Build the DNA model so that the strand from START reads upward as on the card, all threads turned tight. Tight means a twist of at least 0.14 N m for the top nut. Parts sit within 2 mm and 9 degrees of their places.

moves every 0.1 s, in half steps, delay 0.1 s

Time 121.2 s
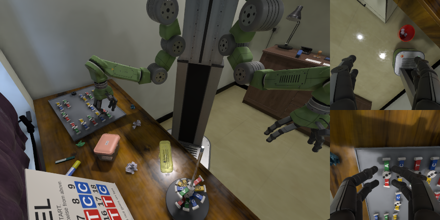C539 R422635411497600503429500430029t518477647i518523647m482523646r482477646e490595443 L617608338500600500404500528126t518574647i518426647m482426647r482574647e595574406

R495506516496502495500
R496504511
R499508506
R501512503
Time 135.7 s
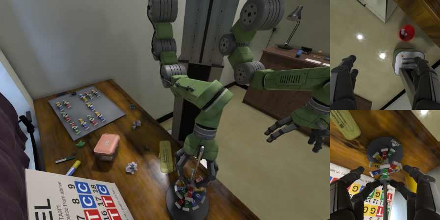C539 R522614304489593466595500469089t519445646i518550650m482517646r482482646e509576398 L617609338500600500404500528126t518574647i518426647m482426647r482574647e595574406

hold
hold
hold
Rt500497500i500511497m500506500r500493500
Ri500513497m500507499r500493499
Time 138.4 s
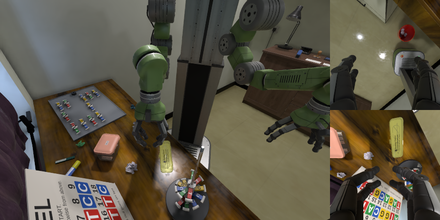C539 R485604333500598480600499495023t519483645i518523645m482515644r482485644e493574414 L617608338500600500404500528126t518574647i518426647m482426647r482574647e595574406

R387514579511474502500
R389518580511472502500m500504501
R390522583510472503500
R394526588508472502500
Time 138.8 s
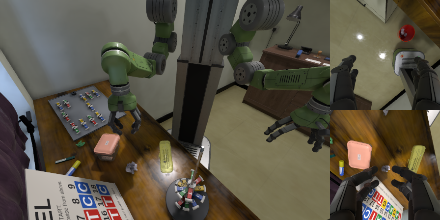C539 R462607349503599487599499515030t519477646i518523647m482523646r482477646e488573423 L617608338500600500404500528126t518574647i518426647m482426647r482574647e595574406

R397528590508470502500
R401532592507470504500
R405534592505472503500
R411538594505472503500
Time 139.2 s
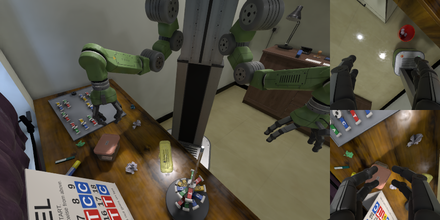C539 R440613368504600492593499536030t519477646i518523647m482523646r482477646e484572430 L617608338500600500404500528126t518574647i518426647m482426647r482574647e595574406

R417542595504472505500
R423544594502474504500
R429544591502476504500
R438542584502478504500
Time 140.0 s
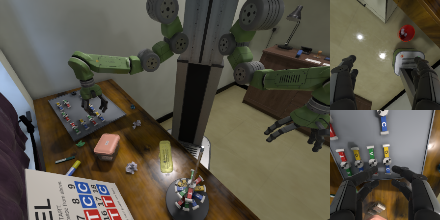C539 R412630402504600496576499565030t519477646i518523647m482523646r482477646e479574437 L617608338500600500404500528126t518574647i518426647m482426647r482574647e595574406

R482520538501492503500
R489514522
R496510507
R501506503
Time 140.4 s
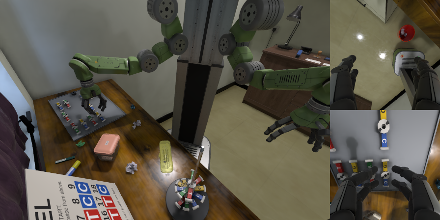C539 R408634409504600496572500569030t519477646i518523647m482523646r482477646e478575439 L617608338500600500404500528126t518574647i518426647m482426647r482574647e595574406

hold
hold
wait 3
R503500499
hold
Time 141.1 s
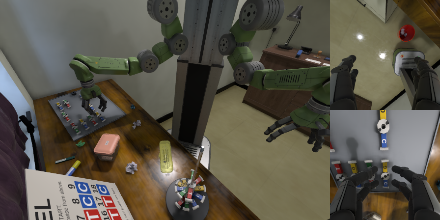C539 R408635409503600496572500569030t519477646i518523647m482523646r482477646e478576439 L617608338500600500404500528126t518574647i518426647m482426647r482574647e595574406

hold
hold
R501506503500498500500
R501514505
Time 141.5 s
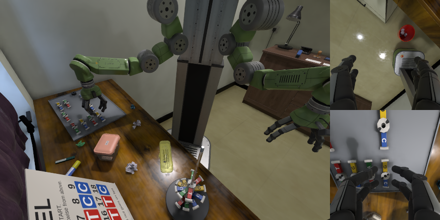C539 R409635409503600496572500569030t519477646i518523647m482523646r482477646e478576439 L617608338500600500404500528126t518574647i518426647m482426647r482574647e595574406

R501522505
R502528504
R502526501
R502518501
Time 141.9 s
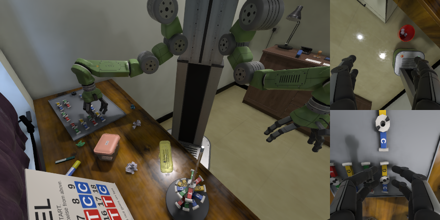C539 R409640409504600496572500569030t519477646i518523647m482523646r482477646e478578439 L617608338500600500404500528126t518574647i518426647m482426647r482574647e595574406

R499508502
hold
hold
Rt500502500i500498500m500498500r500502500
R499502502t500504500i500496500m500496500r500504500
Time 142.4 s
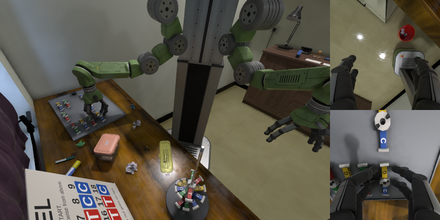C539 R409642409503600496572500570030t519477646i518523646m482523646r482477646e478579439 L617608338500600500404500528126t518574647i518426647m482426647r482574647e595574406

R499502502500498500500t500504500m500496500
Rt500504500i500496500m500496500r500504500
Rt500504500i500496500m500496500r500504500
Rt500504500i500496500m500501500r500499500
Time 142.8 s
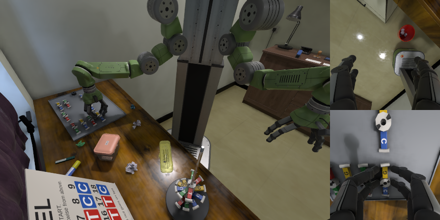C539 R408642409503600497571500570022t519481646i518520646m482520647r482481646e478578439 L617608338500600500404500528126t518574647i518426647m482426647r482574647e595574406

Rt500504500i500496500
Rt500504500i500496500
Rt500504500i500496500
Rt500504500i500496500
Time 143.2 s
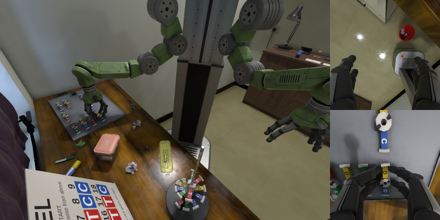C539 R408642409503600497571500570013t519486646i518515646m482520647r482480646e478579439 L617608338500600500404500528126t518574647i518426647m482426647r482574647e595574406

R502498501t500504500i500496500
R502490501t500504498i500493498m500492498r500507498
R501478503498498499500t500513493i500480490m500478491r500521492
R502466501t500522488i500468481m500467484r500532484
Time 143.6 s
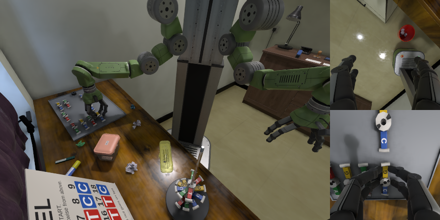C539 R409641409503600497571500570009t519489647i518514647m482519646r482480646e478578439 L617608338500600500404500528126t518574647i518426647m482426647r482574647e595574406

R507460488500502500500t500523487i500466479m500467482r500534482
R514456473i500467480
R520454458500504500500
R526452445500506500500
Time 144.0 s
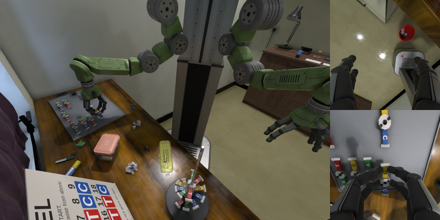C539 R409635407503600496571500570005t519490645i518511645m482517645r482483645e479576438 L617608338500600500404500528126t518574647i518426647m482426647r482574647e595574406

R536450433501506498500
R541448424499506497500
R548448417498508499500e498492476
R553446411498508499500e499494471
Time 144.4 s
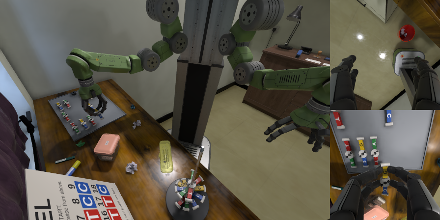C539 R417623392503600497574500567005t519490645i518512645m482517645r482483645e479572435 L617608338500600500404500528126t518574647i518426647m482426647r482574647e595574406

R561444406500508500500e497486466
R566442402500510500500e498476461 Le500502500
R571444400498510499500
R573444402498510499500
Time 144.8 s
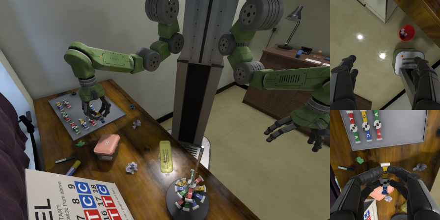C539 R429612372502600497579500562005t519490645i518512645m482517645r482483645e479570428 L617608338500600500404500528126t518574647i518426647m482426647r482574647e595574406

R576444404498510499500
R579442407498510499500
R582440409501510498500
R583438412501512498500
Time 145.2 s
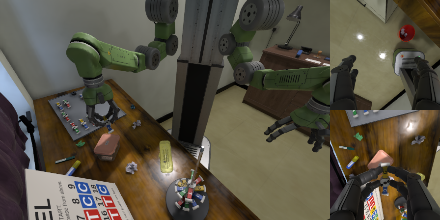C539 R446600351502600497583500556005t519490645i518512645m482517645r482483645e480563417 L617608338500600500404500528126t518574647i518426647m482426647r482574647e595574406

R582436414498512499500
R583436417498510499500
R585430420500510500500
R586428423500510500500
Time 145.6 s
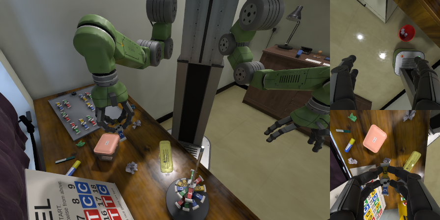C539 R464587333502600497588500548005t519490645i518512645m482517645r482483645e483553403 L617608338500600500404500528126t518574647i518426647m482426647r482574647e595574406

R586426426499510502500
R586428430497510501500
R587432436498510499500
R589440444498508499500
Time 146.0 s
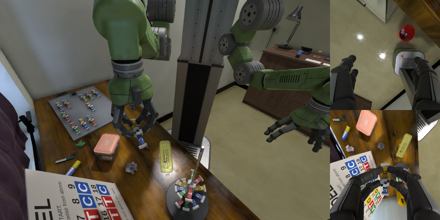C539 R483572316501600498591500541005t519490645i518512645m482517645r482483645e490538389 L617608338500600500404500528126t518574647i518426647m482426647r482574647e595574406

R591456457498506499500
R593474469497506498500
R590492479494506499500
R584504488494504499500
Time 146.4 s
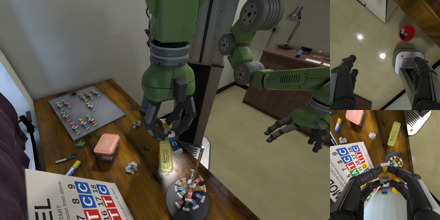C539 R503562306501600499593500536005t519490645i518512645m482517645r482483645e499529379 L617609338500600500404500528126t518574647i518426647m482426647r482574647e594574406

R570512495495502497500
R556516501
R529516501
R508510502498500499500
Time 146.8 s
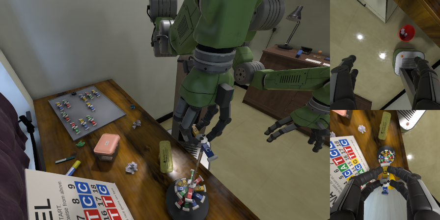C539 R519564304502600496594500534005t519490645i518512645m482517645r482483645e506533377 L618609338500600500404500528126t518574647i518426647m482426647r482574647e594574406

R498504503
hold
hold
hold
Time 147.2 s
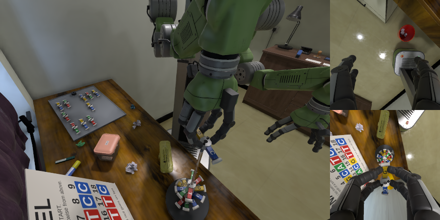C539 R520566304502600495594500534005t519490645i518512645m482517645r482483645e507535377 L617608338500600500404500528126t518574647i518426647m482426647r482574647e595574406

hold
hold
R495498504
hold
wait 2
